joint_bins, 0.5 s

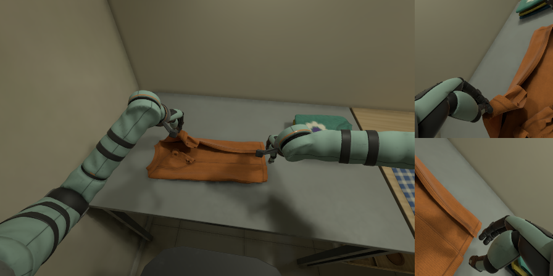R joints 75 54 -89 110 61 -76 111, 489 -144 67, -7 0 -100, 100 0 -7, 31, tips 12 18 104, 18 61 105, 4 62 105. L joints 33 30 -18 108 60 -102 49, 521 177 114, 1 3 -100, -95 31 0, 0, tips 11 -46 99, 17 -36 101, 3 -47 106. Torso joints 274. Base. Head 8 46. Camera 121 11 596, 62 10 -78, 14 -99 -1

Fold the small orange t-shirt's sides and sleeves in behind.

128 128 128 128 128 128 128 100 128 128 128 128 128 128 128 128 128 149 122 135 88 130 145 105 0 128 128 128 128 128 128 128 128 128 128 128 128 128 128 128
